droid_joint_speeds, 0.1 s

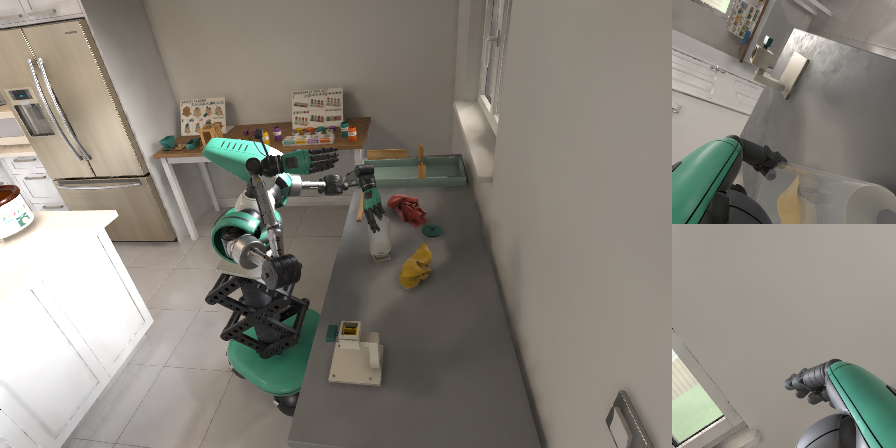R joints 102 41 -16 130 59 -97 115, 404 -115 536, 54 82 -20, 84 -50 21, 96, tips 15 -12 123, 21 106 124, 4 106 125, -13 107 122, -28 104 102. L joints 79 33 -45 100 85 -76 -46, 558 22 169, 39 -14 -91, 9 99 -11, 88, tips 15 4 125, 23 -101 126, 6 -97 125, -10 -40 63, -22 -40 57. Torso joints 166. Base. Camera 687 -1242 992, -19 82 -54, 98 16 -12

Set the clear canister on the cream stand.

[0.01, 0.00, 0.00, 0.00, 0.00, -0.01, 0.01, 0.00, 0.000, 0.000, 0.000, 0.000, 0.000, 0.000, 0.000, 0.000, 0.000, 0.000, 0.000, 0.000, 0.000, 0.000, 0.000, 0.17, -0.05, 0.05, -0.06, 0.07, -0.13, 0.06, 0.24, 0.000, 0.000, 0.000, 0.000, 0.000, 0.000, 0.000, 0.000, 0.000, 0.000, 0.001, -0.010, 0.000, -0.010, -0.013, 0.000, 0.000, 0.000, 0.00]
